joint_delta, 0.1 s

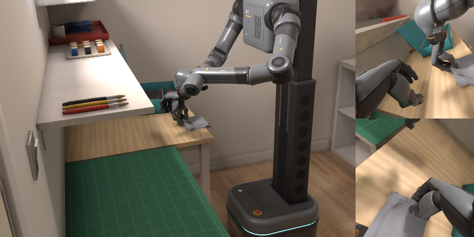R joints 26 13 -50 84 17 -85 60, 496 -12 813, -43 3 -90, 90 -10 -43, 4, tips 17 37 123, 24 57 124, 6 57 124, -13 57 121. L joints 28 52 -43 100 81 -38 -31, 582 125 918, 12 -23 -97, -48 84 -26, 40, tips 17 -18 124, 26 -75 125, 6 -75 124, -15 -76 121. Torso joints 756. Base. Camera 979 1785 1581, -22 -90 -38, -96 27 -6

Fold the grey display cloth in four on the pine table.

R499500500502499499500507t500496500i500503500m500503500r500504500 L500500500500500500500501t500501500i500500500m500500500r500500500 B500500500
